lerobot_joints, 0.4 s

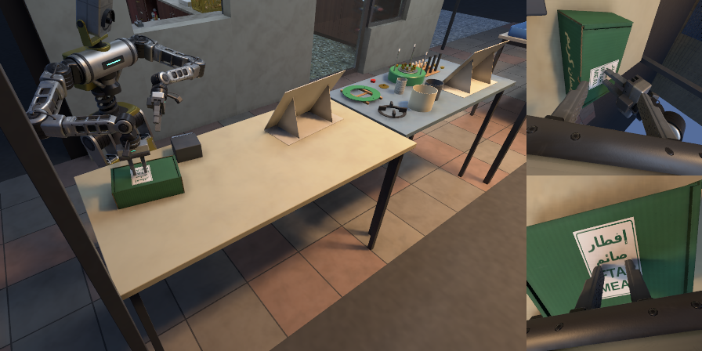R joints 72 55 -78 93 -102 87 77, 474 -296 103, 2 -2 -100, -64 -77 0, 31. L joints 72 19 -79 109 -131 52 136, 441 -129 217, 39 -70 -59, 48 -39 79, 70. Torso joints 469. Base. Camera 1387 -950 881, -37 69 -62, 88 47 -1
{"right_j1.pos": 71.6, "right_j2.pos": 54.5, "right_j3.pos": -77.8, "right_j4.pos": 93.2, "right_j5.pos": -102.2, "right_j6.pos": 87.4, "right_j7.pos": 77.4, "right_grip.pos": 28, "left_j1.pos": 71.9, "left_j2.pos": 19.1, "left_j3.pos": -79.1, "left_j4.pos": 108.9, "left_j5.pos": -131.5, "left_j6.pos": 52.1, "left_j7.pos": 136.1, "left_grip.pos": 63, "t1.pos": 468.5, "forward.pos": 0.0, "left.pos": 0.0, "turn_left.pos": 0.0}

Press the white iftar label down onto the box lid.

{"right_j1.pos": 70.7, "right_j2.pos": 54.6, "right_j3.pos": -78.0, "right_j4.pos": 93.6, "right_j5.pos": -102.7, "right_j6.pos": 86.6, "right_j7.pos": 77.9, "right_grip.pos": 28, "left_j1.pos": 71.9, "left_j2.pos": 19.3, "left_j3.pos": -79.1, "left_j4.pos": 108.9, "left_j5.pos": -131.2, "left_j6.pos": 52.1, "left_j7.pos": 135.9, "left_grip.pos": 63, "t1.pos": 468.4, "forward.pos": 0.1, "left.pos": -0.1, "turn_left.pos": 0.0}
